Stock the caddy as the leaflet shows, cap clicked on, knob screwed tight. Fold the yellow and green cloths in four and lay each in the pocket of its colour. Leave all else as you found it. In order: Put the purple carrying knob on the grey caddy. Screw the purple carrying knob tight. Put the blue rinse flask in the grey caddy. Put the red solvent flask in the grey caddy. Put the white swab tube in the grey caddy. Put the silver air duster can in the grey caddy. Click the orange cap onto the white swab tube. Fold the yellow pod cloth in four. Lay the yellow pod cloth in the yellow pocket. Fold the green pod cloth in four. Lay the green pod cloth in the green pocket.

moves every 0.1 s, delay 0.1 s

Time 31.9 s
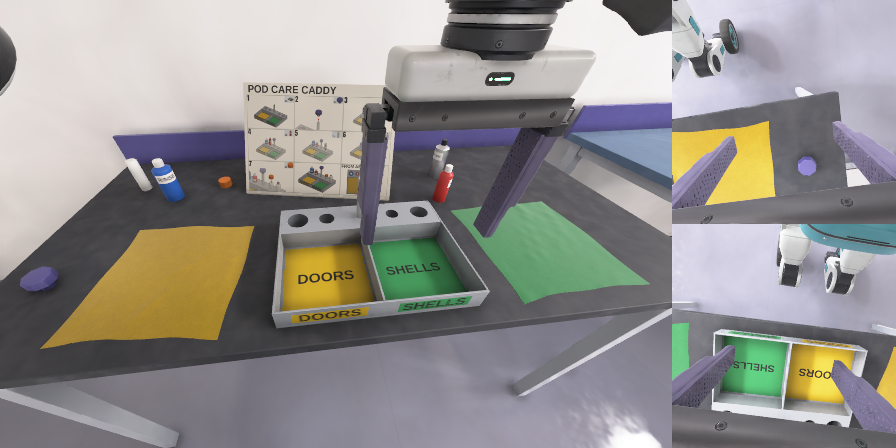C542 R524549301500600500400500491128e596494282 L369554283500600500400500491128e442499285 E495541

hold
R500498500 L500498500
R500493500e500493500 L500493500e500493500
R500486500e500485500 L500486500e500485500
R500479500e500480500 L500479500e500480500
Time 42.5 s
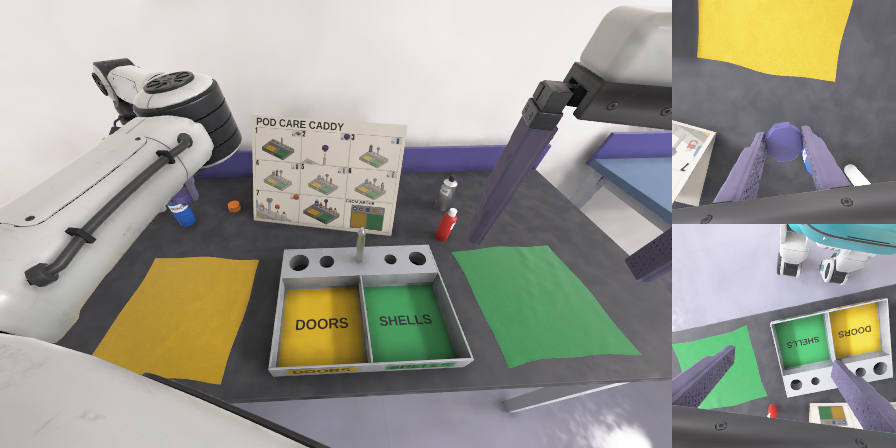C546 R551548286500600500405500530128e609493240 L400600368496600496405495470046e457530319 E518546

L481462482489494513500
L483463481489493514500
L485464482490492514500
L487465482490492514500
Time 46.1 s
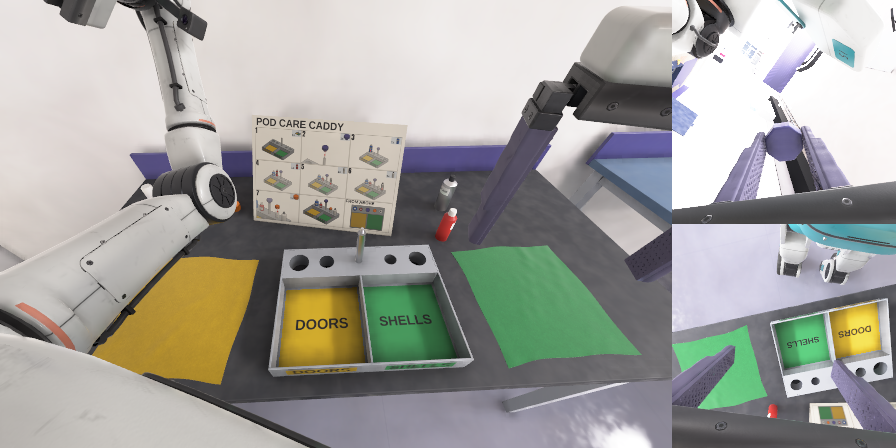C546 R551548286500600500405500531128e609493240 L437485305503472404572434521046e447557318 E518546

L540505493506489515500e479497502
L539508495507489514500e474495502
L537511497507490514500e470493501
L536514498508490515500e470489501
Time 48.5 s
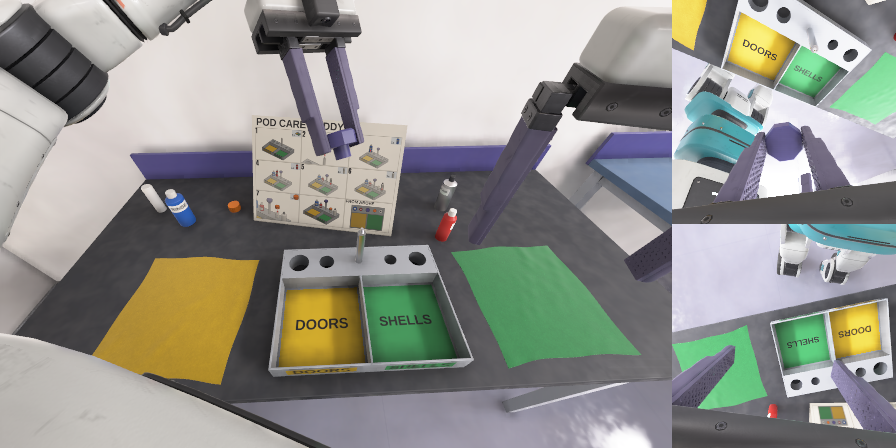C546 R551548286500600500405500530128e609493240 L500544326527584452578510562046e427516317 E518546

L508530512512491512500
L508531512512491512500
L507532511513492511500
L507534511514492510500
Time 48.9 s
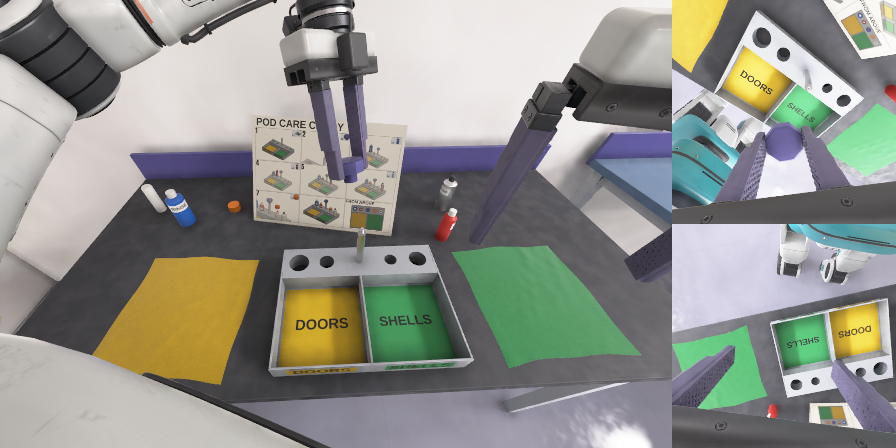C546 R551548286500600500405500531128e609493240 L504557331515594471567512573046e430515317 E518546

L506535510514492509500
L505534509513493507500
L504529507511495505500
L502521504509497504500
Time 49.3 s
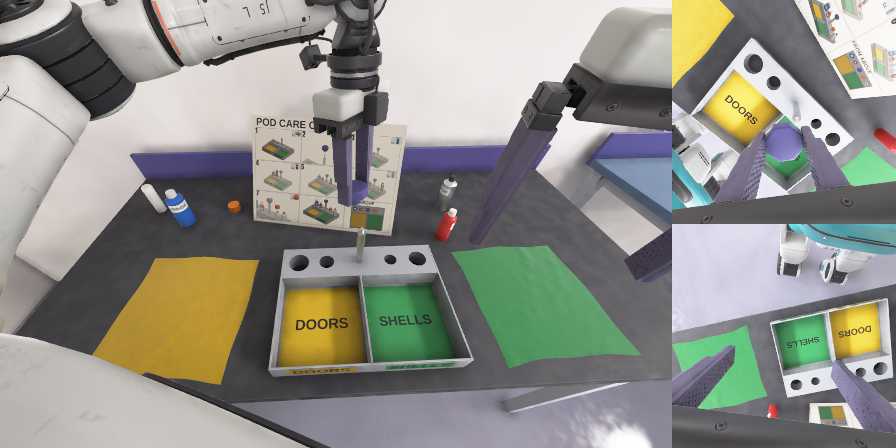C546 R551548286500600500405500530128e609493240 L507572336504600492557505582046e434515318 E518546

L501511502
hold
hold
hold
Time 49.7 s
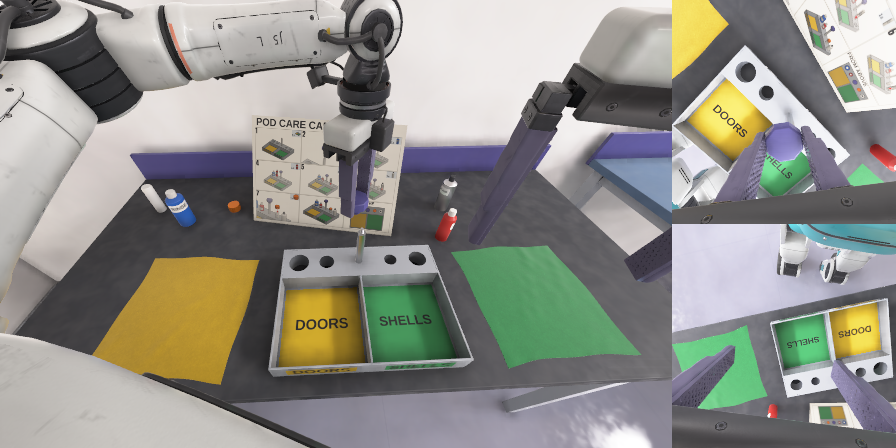C546 R551548286500600500405500530128e609493240 L507578337500600500554500584046e435516318 E518546

R510507499 L506509500500496500500
R521514499 L513518500500493500500
R533522499 L513523499500494500500
R540528499 L508521499500495500500
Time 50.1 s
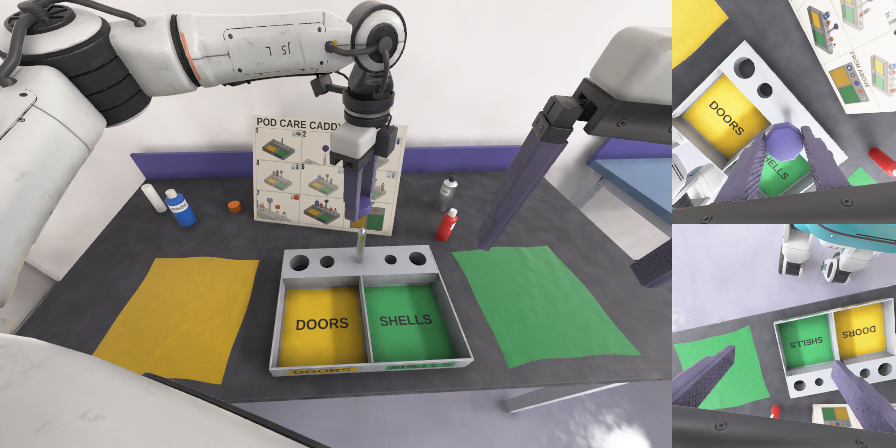C546 R555551286500600500405500530128e612495238 L510582337500600500550500587046e438518319 E518546

R542530498e523524478 L503513500
R541529497e519522477 L501504500
R533523498
R524516499 L500500500500499500500
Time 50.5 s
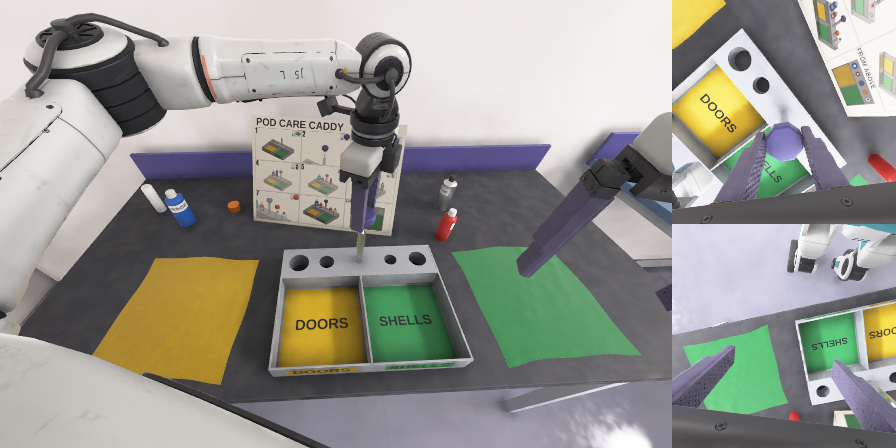C546 R573563285499600500405499530128e622506229 L512588337500600500546500589046e439520319 E518546

R512508500
L499500500500500500500
R500500500500500499500
hold
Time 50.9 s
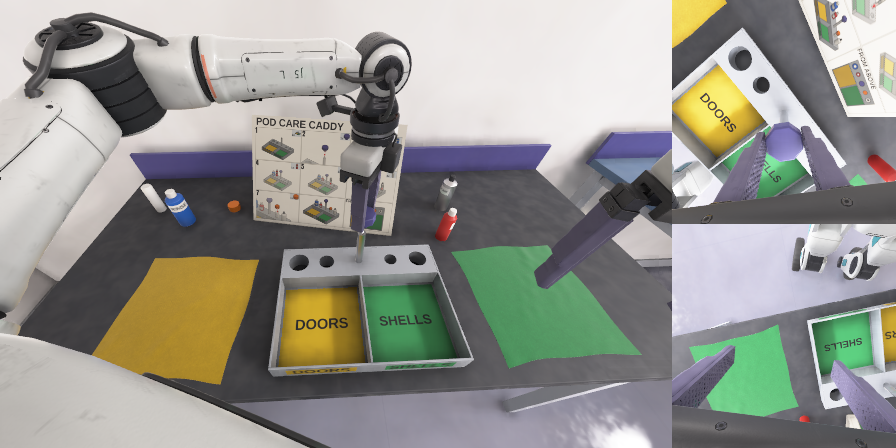C546 R579568285499600500405499530128e625510226 L512588337500600500545500589046e439520319 E518546

hold
L500502500
L500504500
L500505499
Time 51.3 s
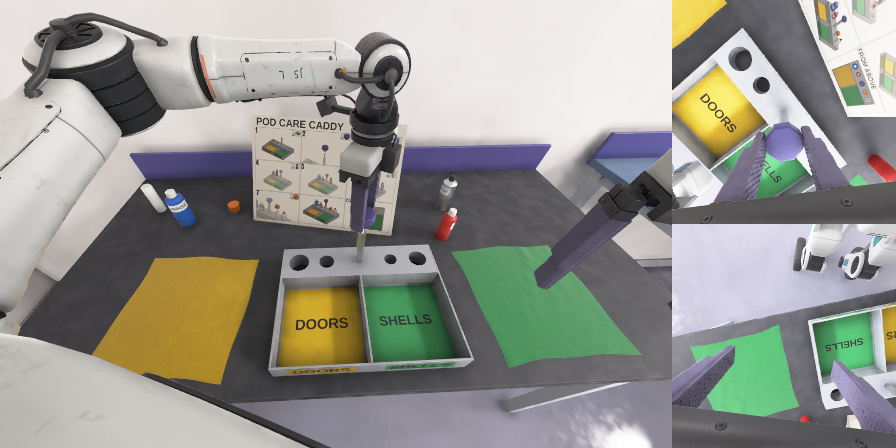C546 R579568285500600500405500530128e625510226 L512588337500600500545500589046e439520319 E518546

L500505499
L500505500
L500505500
L500504500
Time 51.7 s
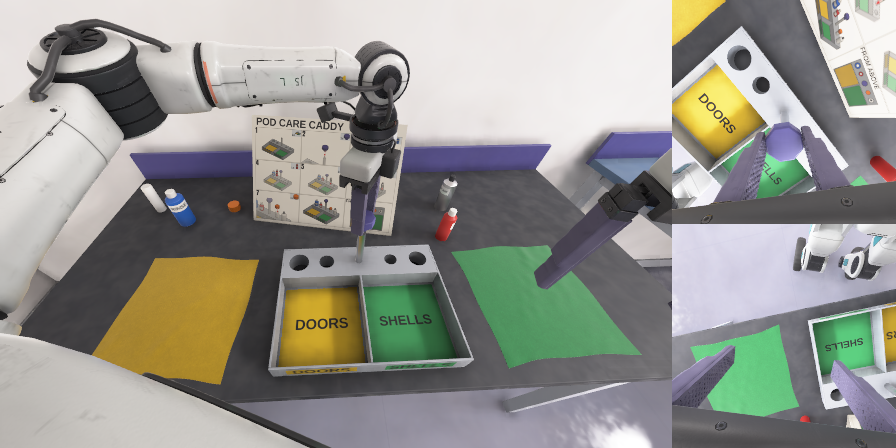C546 R579568285500600500405500530128e625510226 L512590337500600500545500589046e439521320 E518546

L500504500
L500504500
L500504500
L500503500
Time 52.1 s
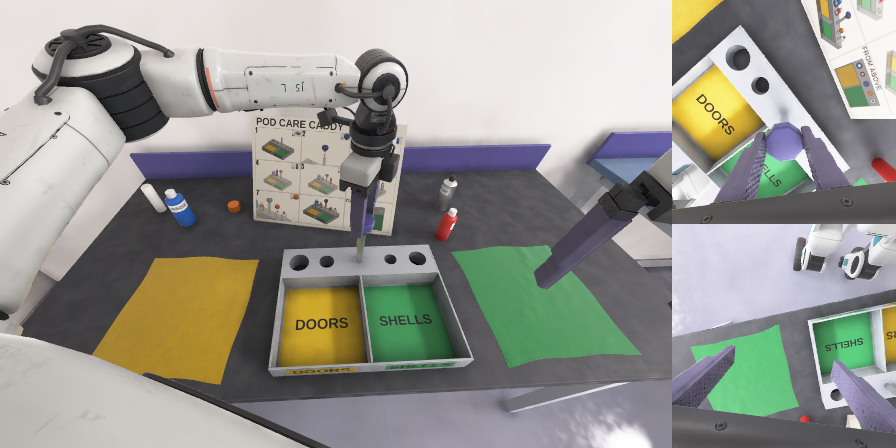C546 R579568285500600500405500530128e625510226 L512592337500600500545500589046e439522320 E518546

hold
hold
L500501499500512500500
L500501499500527500500
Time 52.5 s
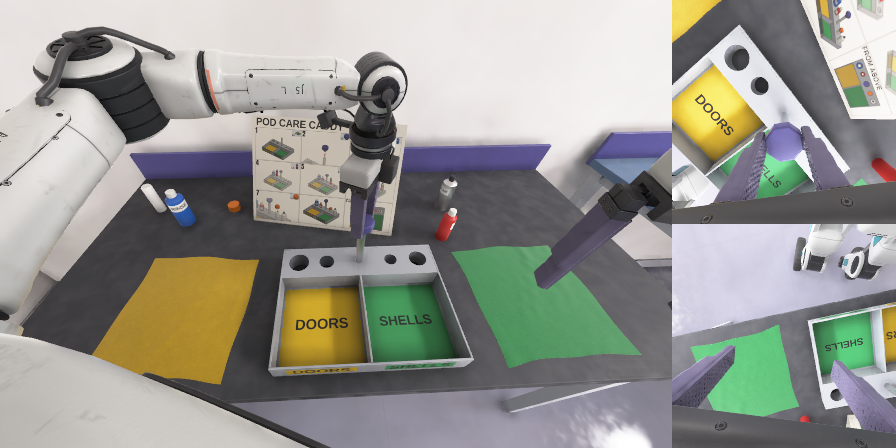C546 R579568285500600500405500530128e625510226 L512593337500600500545500589046e439523320 E518546

L500501499500540500500
L500501499500549500500e500500500
L500501499500553500500
L500501499500554500500
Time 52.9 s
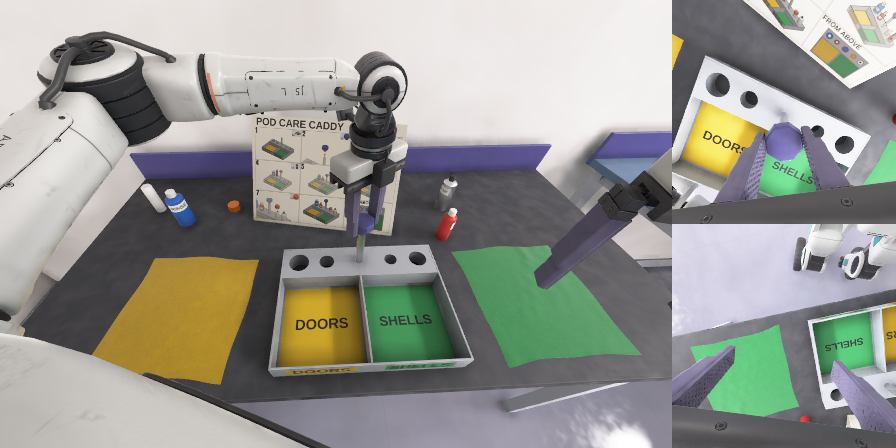C546 R579568285500600500405500530128e625510226 L512593337500600500585500552046e439523320 E518546

L499501499500555500500
L499501499500555500500
L499501499500554500500
L499501499500554500500
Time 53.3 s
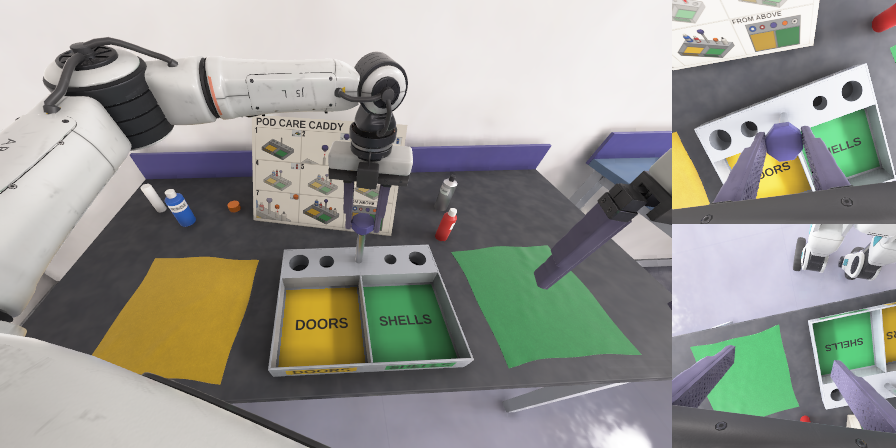C546 R579568285500600500405500530128e624510226 L512593337500600500596500473046e438525320 E518546

L499501499500554500500
L499501499500554500500
L499501499500554500500
L498501499500555500500
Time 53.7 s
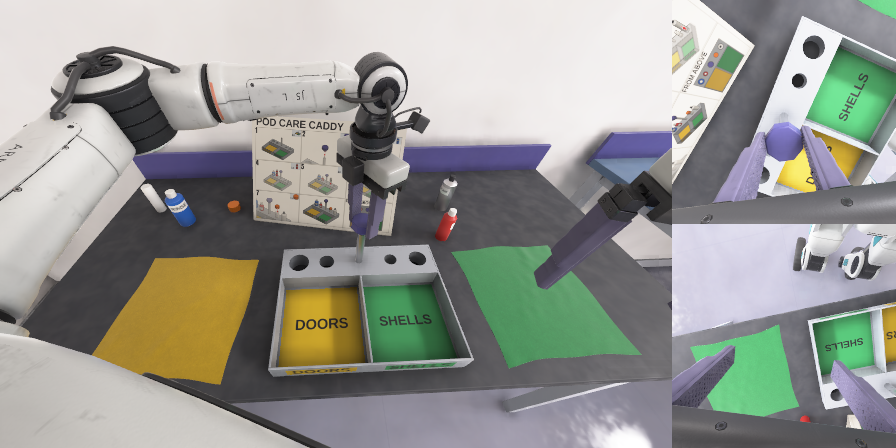C546 R579568285500600500405500530128e625510226 L512593337501600500547500412046e438527320 E518546

L498500500500555500500
L498500500500554500500
L498500500500554500500e500499500
L498500500500554500500
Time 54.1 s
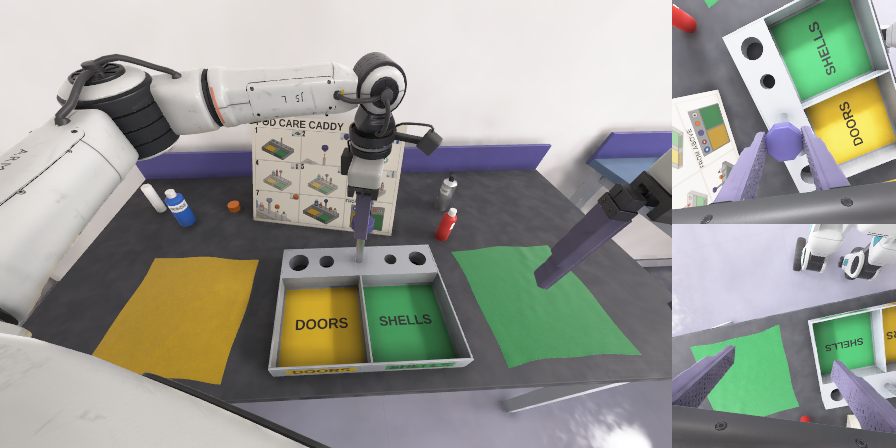C546 R579568285500600500405500530128e624510226 L512593337501600500467500406046e438529321 E518546

L498500500501554500500
L499500500501554500500
L499500501501554500500
L499500501501554500500
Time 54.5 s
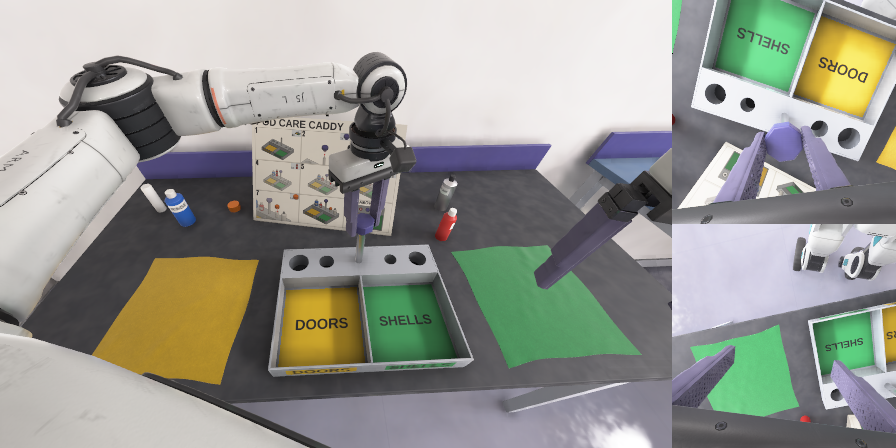C546 R579568285500600500405500530128e624510226 L512593337501600499409500459046e438529321 E518546

L499500501501554500500
L499500501501554499500
L499500501500554499500
L499500501500552499500
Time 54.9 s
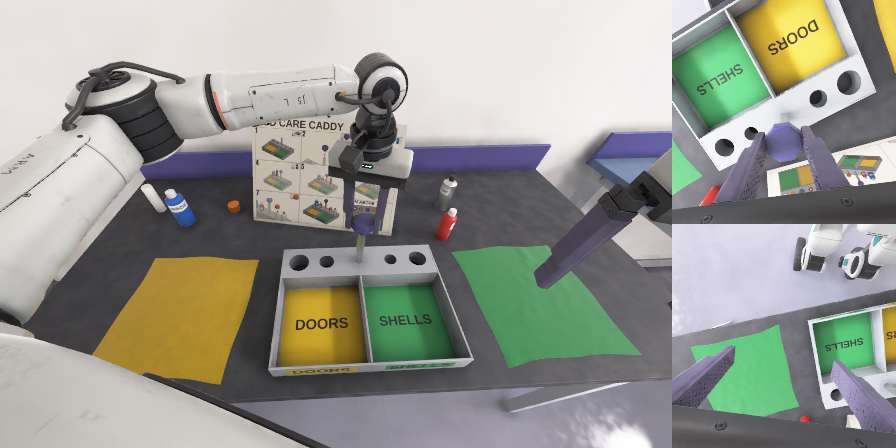C546 R579568285500600500405500530128e624510226 L512593337500600500412500548046e439531321 E518546

L500500500500544499500
L500500500500533499500
L500500500500518500500
hold
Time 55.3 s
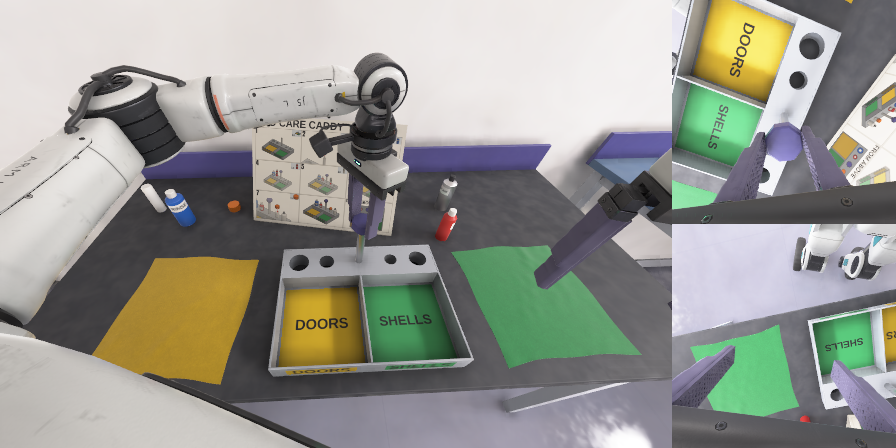C546 R579568285500600500405500530128e625510226 L512593337500600500451500587046e439531321 E518546

hold
L500500500500500500512
hold
hold
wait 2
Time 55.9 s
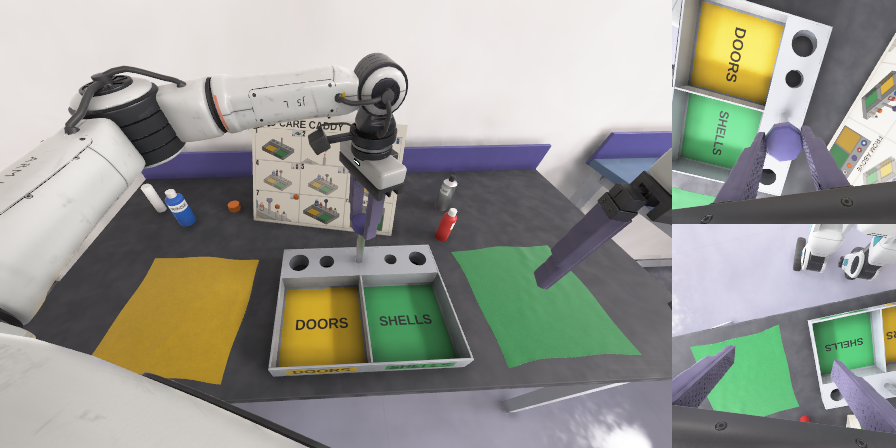C546 R579568285500600500405500530128e625510226 L512593337500600500456500590046e439531321 E518546

hold
L500500500500498500500
L500500500500488500500
L500500500500476500500e500497500
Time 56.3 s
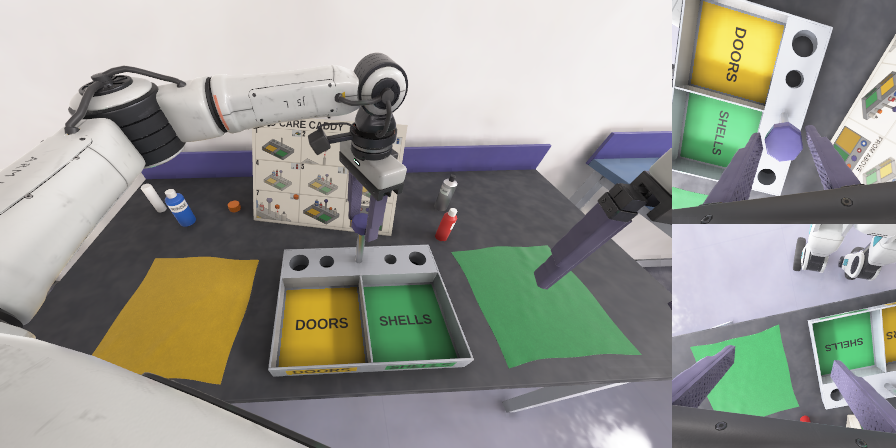C546 R579568285500600500405500530128e625510226 L512593337500600500454500589058e439531321 E518546

L500500500500463500500
L500500500500453500500
L500501500500449500500
L500500500500449500500
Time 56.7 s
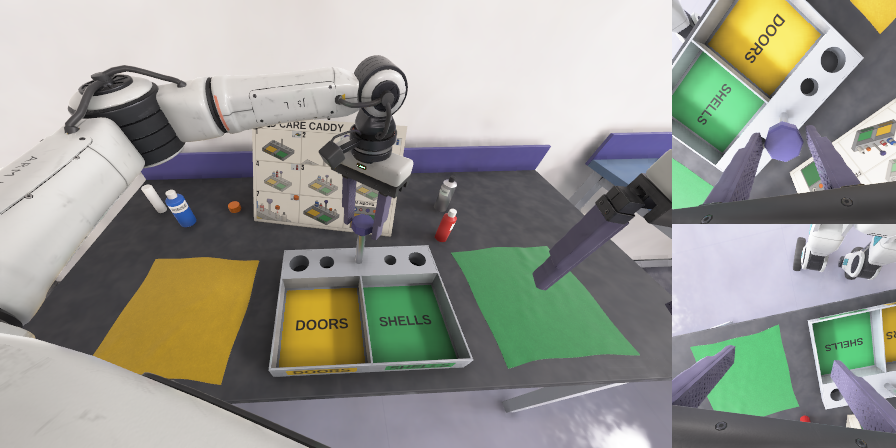C546 R579568285500600500405500530128e625510226 L512594337500600500416500554058e439531321 E518546

L500500500500449500500
L500500500500449500500e498495499
L500500500501449500500
L500499500501448500500
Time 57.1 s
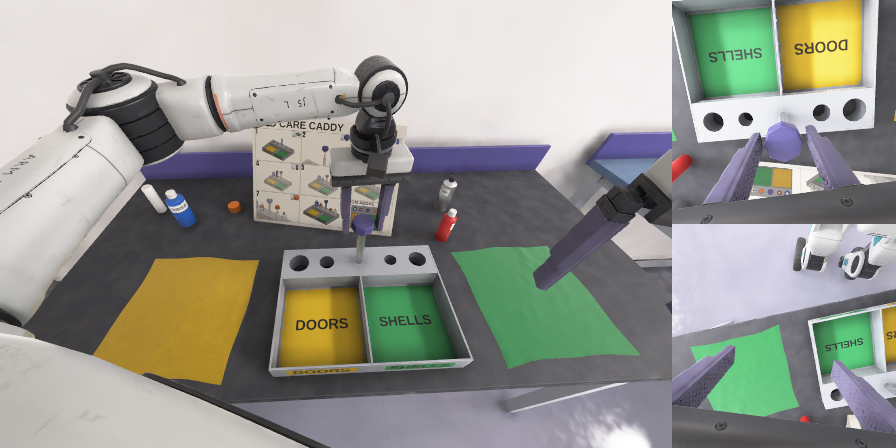C546 R579568285500600500405500530128e625510226 L512594337500600500402500480058e439530321 E518546

L500499500500448499500
L500500500500449499500
L500500500500449500500
L500500500500449500500
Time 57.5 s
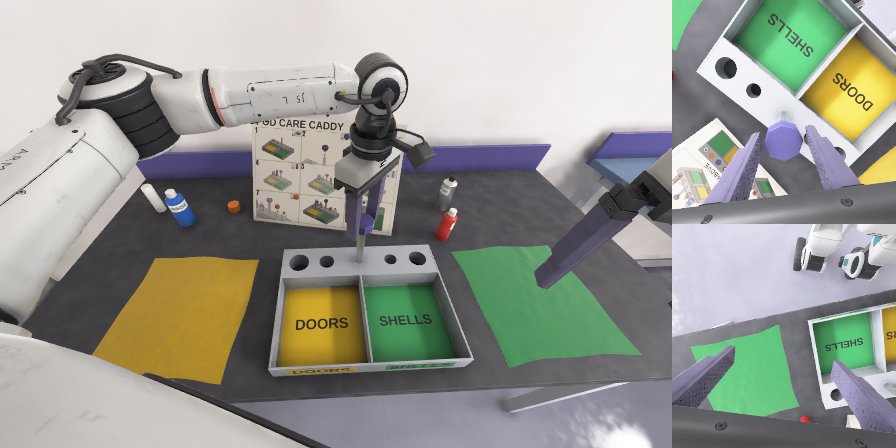C546 R579568285500600500405500530128e625510226 L512593337500600501445501417058e439528321 E518546

L500500500500449500500
L499500500500448500500
L500500500500448500500e499493499
L500500500500449500500
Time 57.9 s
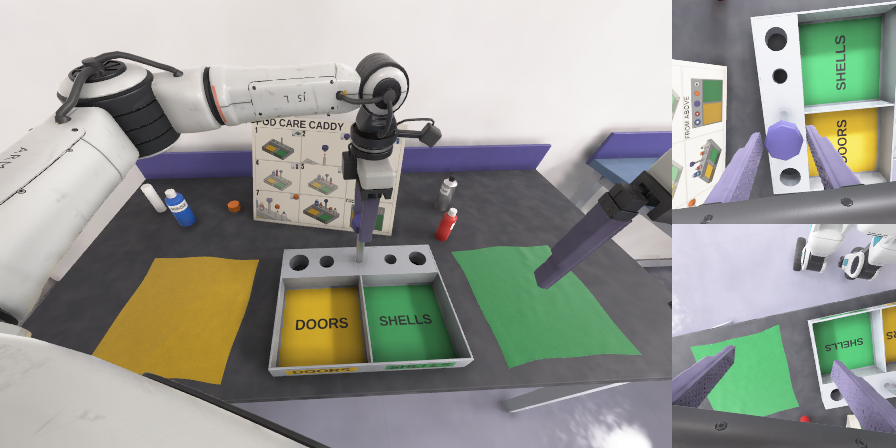C546 R579568285500600500405500530128e625510226 L512593337499600500519500402058e439528321 E518546

L500500500500449500500
L500500500500449500500
L500500500501449500500
L500500500500449500500
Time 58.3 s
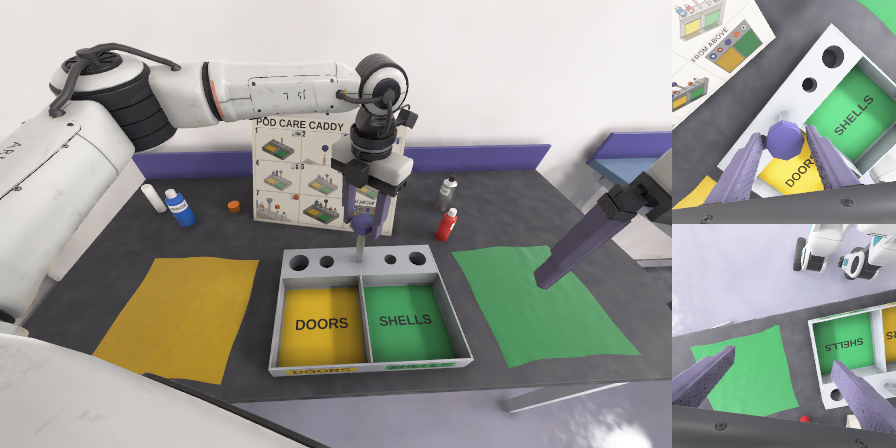C546 R579568285500600500405500530128e625510226 L512593337499600500583500444058e439526320 E518546

L500500500500448500500
L500500500500448500500
L500500499500449500500
L500500500500449500500
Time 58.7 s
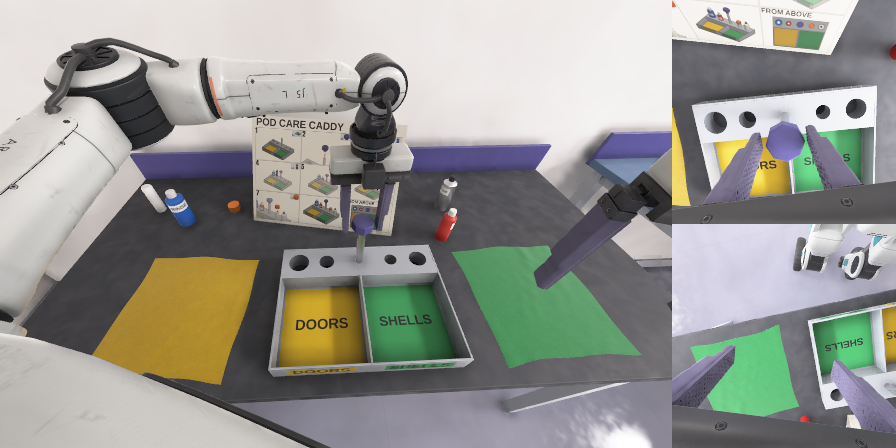C546 R579568285500600500405500530128e625510226 L512593337500600500598500518058e439525320 E518546

L500500500500449500500
L500500500500450500500
L500500500500458500500
L500500500500469500500
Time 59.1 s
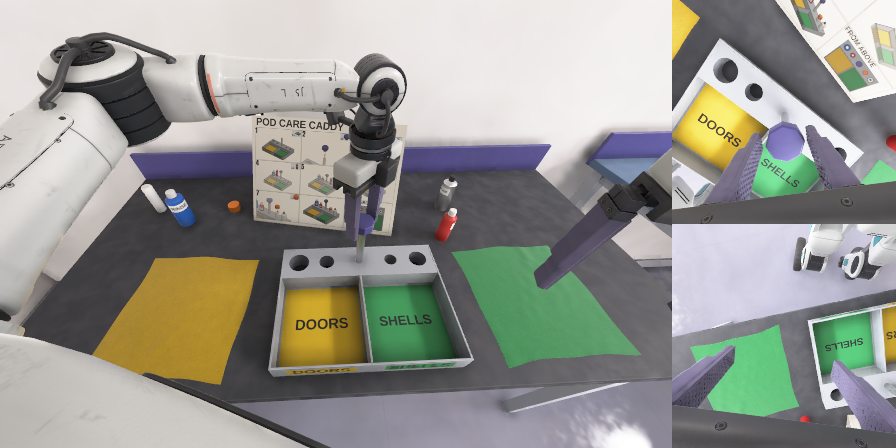C546 R579568285500600500405500530128e625510226 L512593337500600500551500586058e438523320 E518546

L500500500500483500500
hold
hold
L500500500500500500478
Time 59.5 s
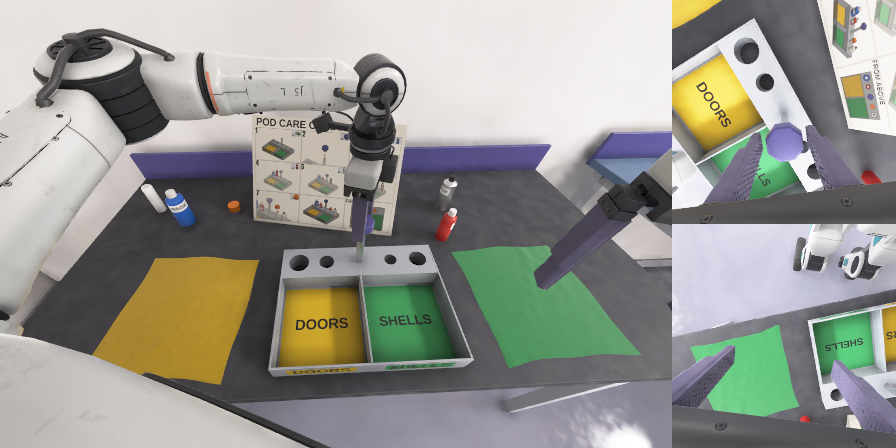C546 R579568285500600500405500530128e625510226 L512593337500600500531500595058e438523320 E518546

hold
hold
hold
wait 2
L500500500499503501500e502496499
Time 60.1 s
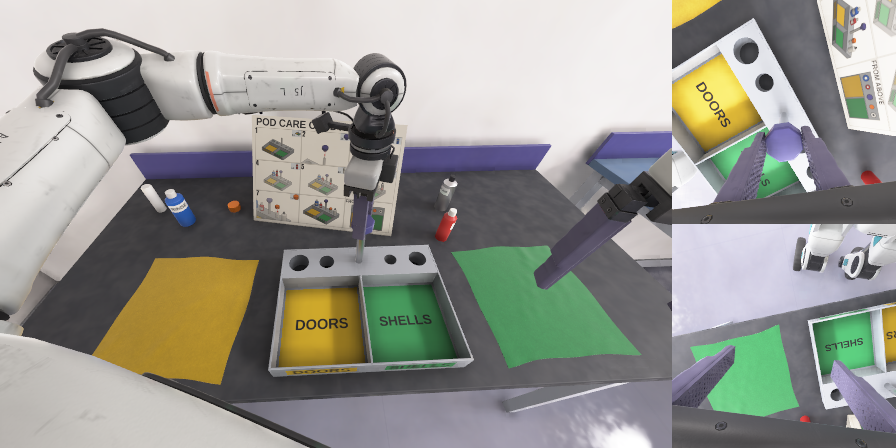C546 R579568285500600500405500530128e625510226 L512593337501600500531500595046e438523320 E518546

L500500499499513501500
L500500499500524500500
L500500499499537500500
L500500499499547501500
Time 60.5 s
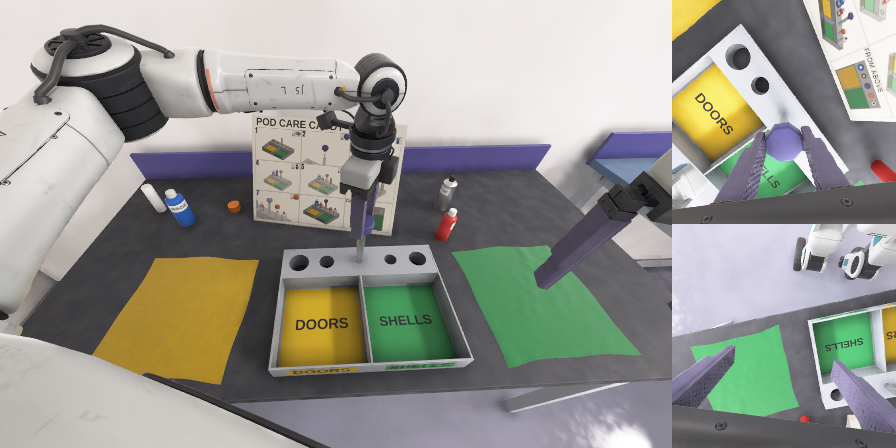C546 R579568285500600500405500530128e625510226 L512593337500600500548500587046e438522320 E518546

L500500499500552501500
L500500499499552500500
L499500499499552501500
L499500499500552501500
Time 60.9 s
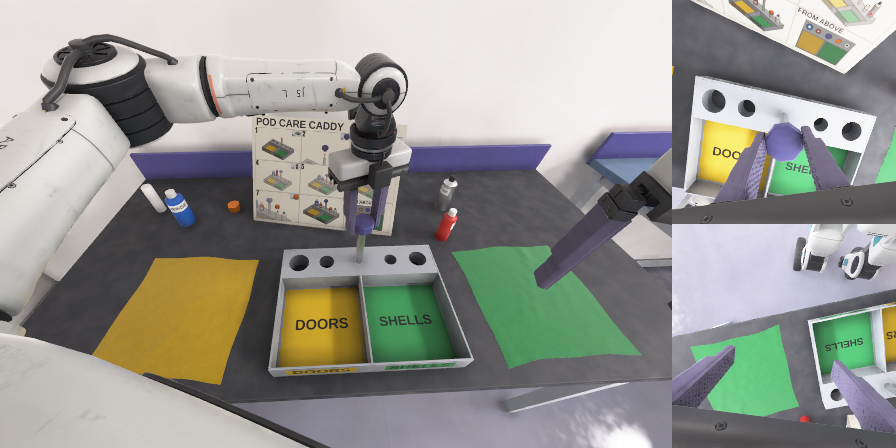C546 R579568285500600500405500530128e625510226 L512593337500600500595500531046e439524320 E518546

L499500499500552501500
L499500499500552501500
L499500499500552501500
L498500499500552501500
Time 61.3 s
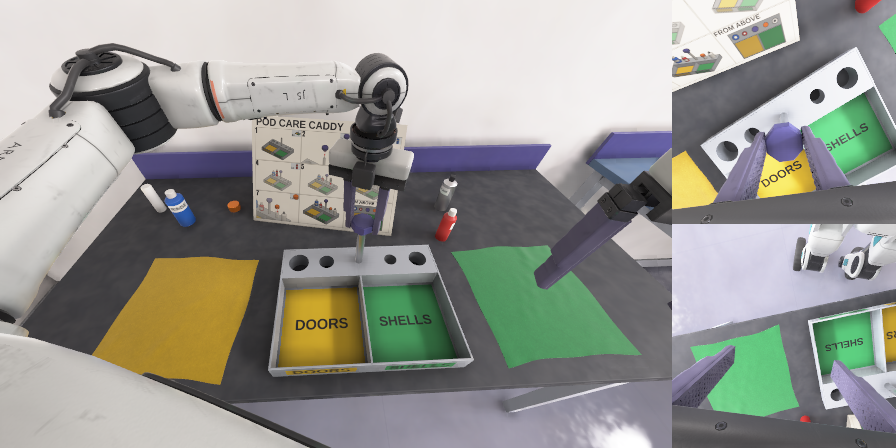C546 R579568285500600500405500530128e625510226 L512593337500600500589500455046e439526320 E518546

L498499499500552501500
L498499499500552501500
L498499499500552501500e501499500
L498499500500552501500
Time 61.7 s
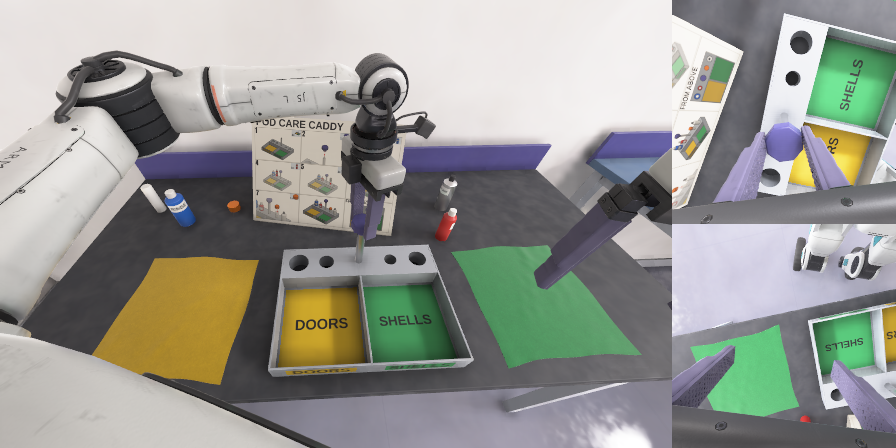C546 R579568285500600500405500530128e624510226 L512593337500600500531500405046e439528320 E518546

L498499500500552501500
L498499500500552501500
L498499500500552500500
L498499501500552500500
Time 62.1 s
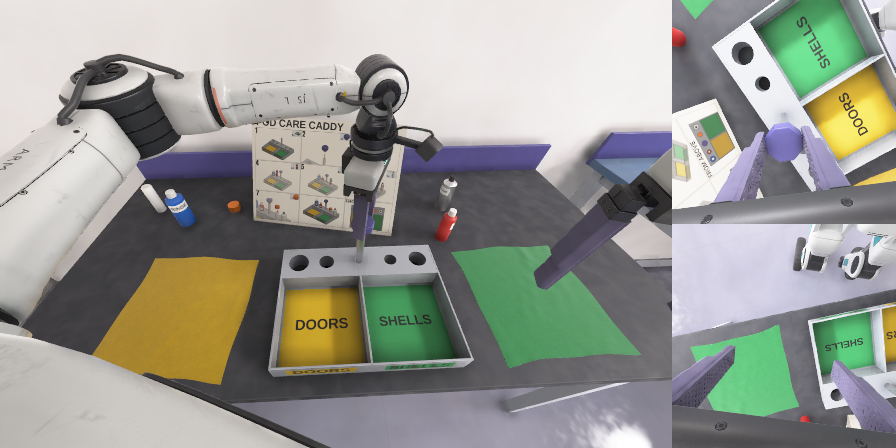C546 R579568285500600500405500530128e624510226 L512593337500600500454500411046e439529321 E518546

L498499501501552500500
L498499501501552500500
L499499501501552500500
L499499501500551500500
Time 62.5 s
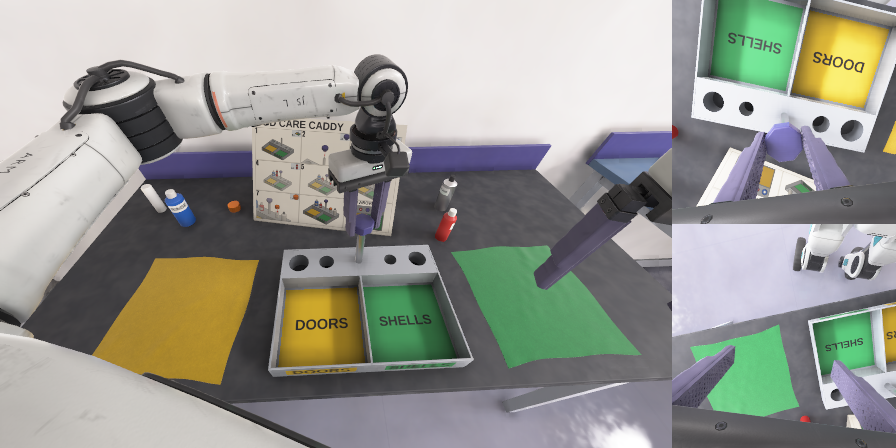C546 R579568285500600500405500530128e624510226 L512593337500600500402500479046e438530321 E518546

L499499501500551500500
L499499501500552500500
L499499501500552500500e500499500
L500499501500550500500
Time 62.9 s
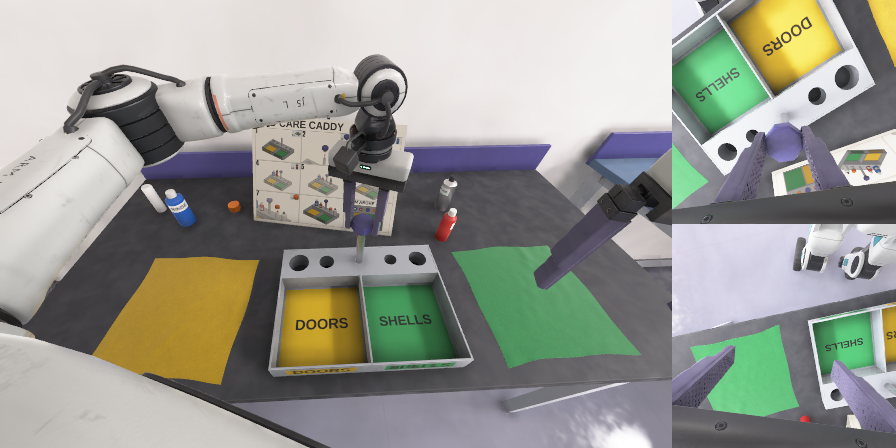C546 R579568285500600500405500530128e625510226 L512593337500600500411500546046e439531321 E518546

L500499501500542500500
L500499501500532499500
L500499500500517499500
L500499500500505500500
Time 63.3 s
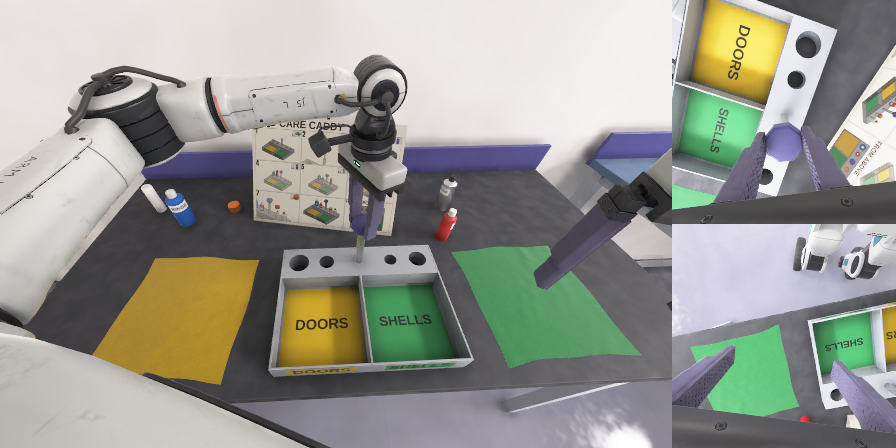C546 R579568285500600500405500530128e625510226 L512594337500600500456500590046e438531321 E518546

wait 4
L500498500
hold
hold
L500498500500500500512
hold
hold
hold
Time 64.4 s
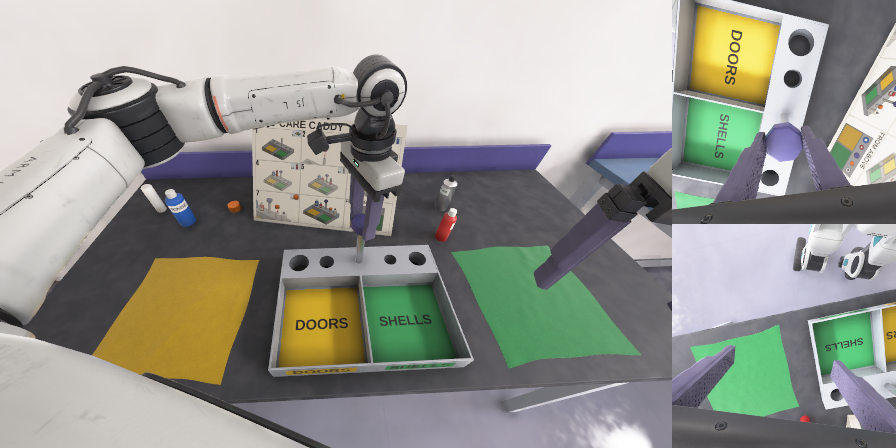C546 R579568285500600500405500530128e625510226 L512593337500600500460500592050e438531321 E518546

hold
hold
L500501500500494500500
L500500500500483500500
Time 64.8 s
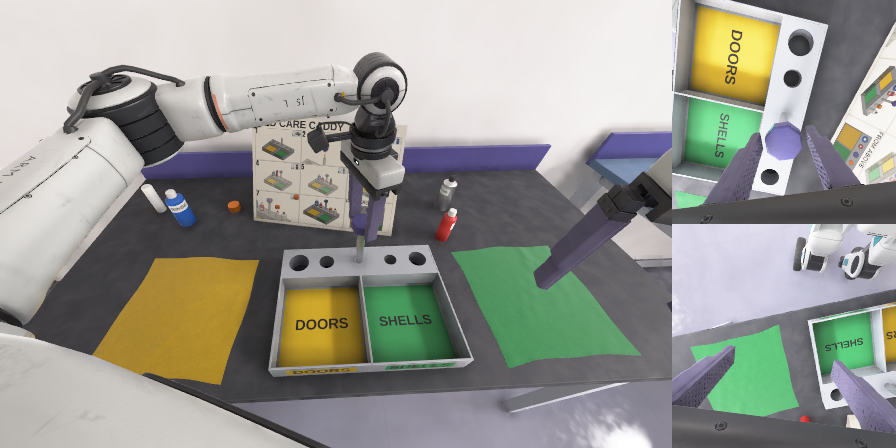C546 R579568285500600500405500530128e625510226 L512593337500600500460500592058e439531321 E518546

L500500500500469500500
L500500500500457500500
L500500500500451500500
L500500500500449500500e498495499
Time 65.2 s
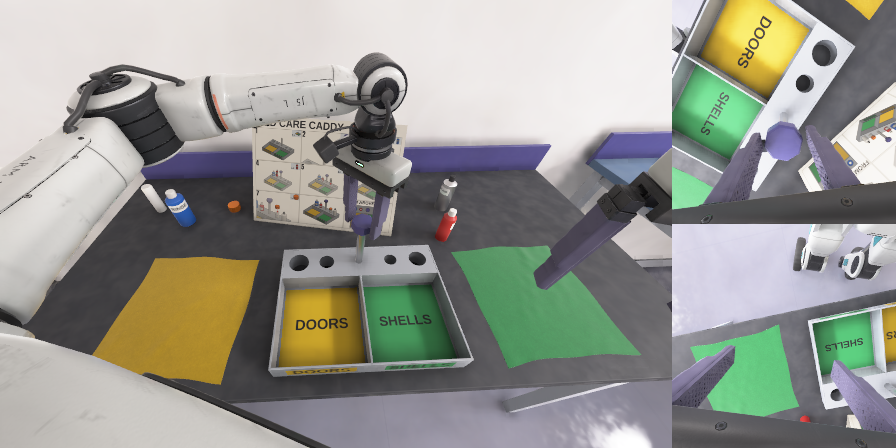C546 R579568285500600500405500530128e625510226 L512593337500600500419500558058e439531321 E518546

L500500500500449499500
L500500500500449499500
L500500500500448500500
L500500500499448500500
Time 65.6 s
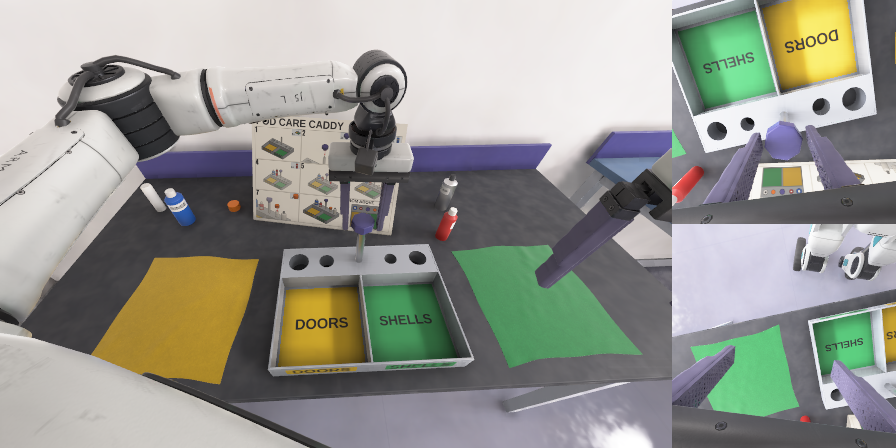C546 R579567285500600500405500530128e625510226 L512592337501600501401501485058e438529321 E518546

L500500500500449500500
L500500500500449500500
L500500500500449500500
L500500500500449500500
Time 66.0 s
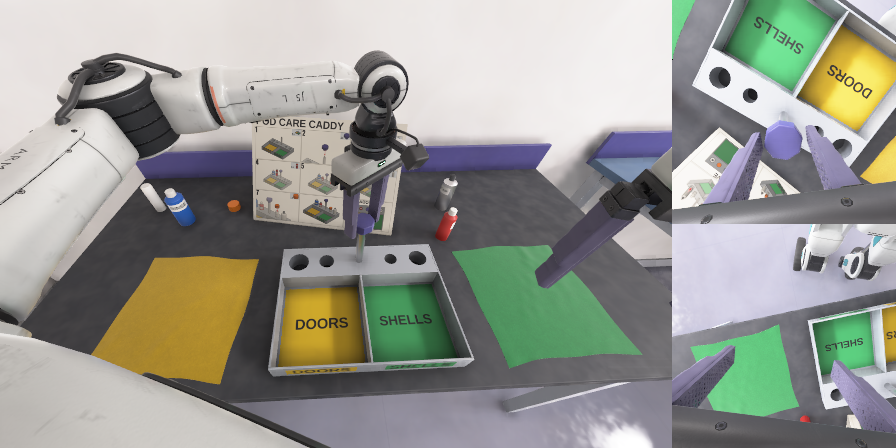C546 R579567285500600500405500530128e625510226 L512592337500600501433500426058e439528321 E518546

L500500500500449500500
L500499500500448499500
L500499500500448499500e500495500
L500500500500449500500
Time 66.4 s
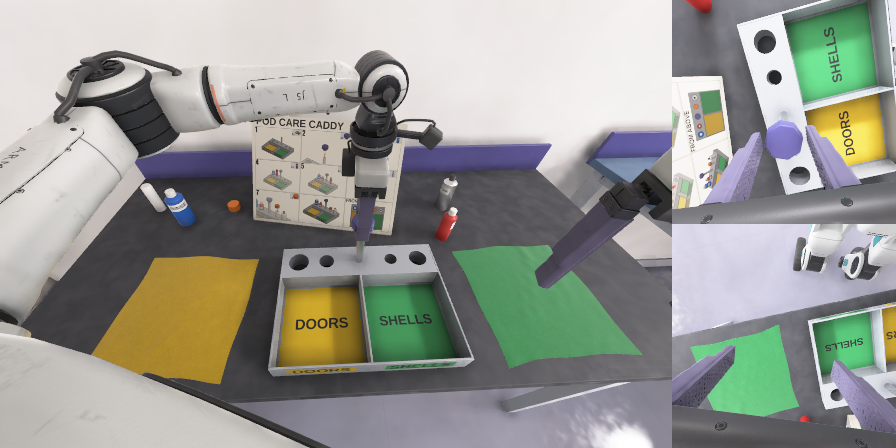C546 R579567285500600500405500530128e624510226 L512592337500600500505500400058e438528321 E518546

L500501500500449500500
L500501500500449500500
L500500500500449500500
L500499500500448500500
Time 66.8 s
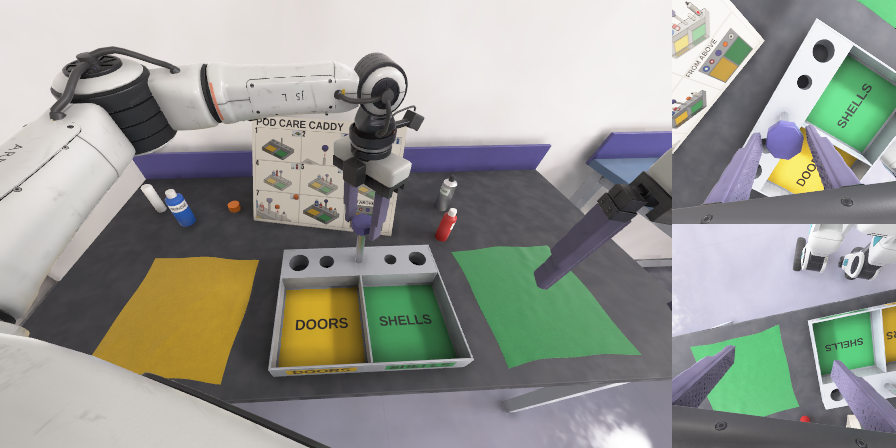C546 R579568285500600500405500530128e625510226 L512593337500600500573500432058e438527320 E518546

L500500500500448500500e501493499
L500500500500449500500
L500500500500449500500
L500500499500449500500
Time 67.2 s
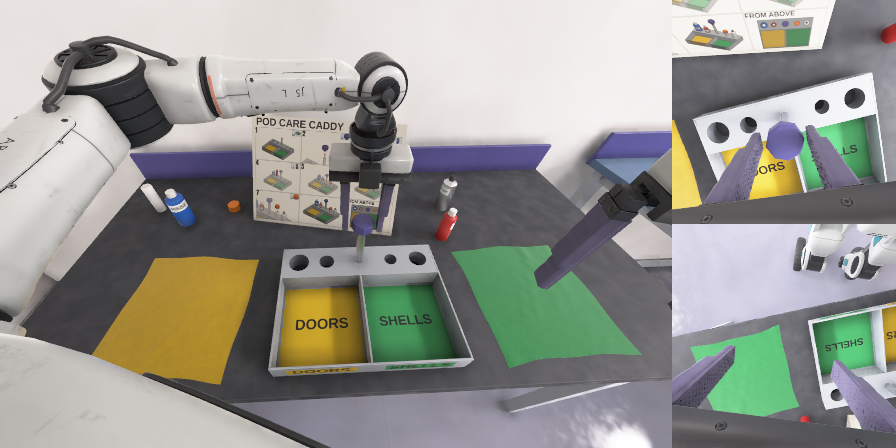C546 R579568285500600500405500530128e625510226 L512593337500600500600500503058e439524320 E518546

L500500500500449500500
L500500500500449500500
L500500500500454500500
L500500500500463500500
